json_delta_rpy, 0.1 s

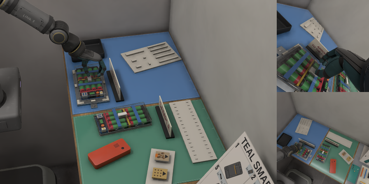R 455 14 63, -1 -5 -100, 100 -6 -1, 24, tips 12 21 105, 18 58 105, 3 57 105. Base. Camera 354 -1221 1043, 16 74 -66, 98 -21 1

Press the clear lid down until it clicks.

{"arm": {"position": {"x": 0.2, "y": 0.2, "z": 0.5}, "rotation": {"roll": 0.2, "pitch": -0.1, "yaw": -0.2}}}
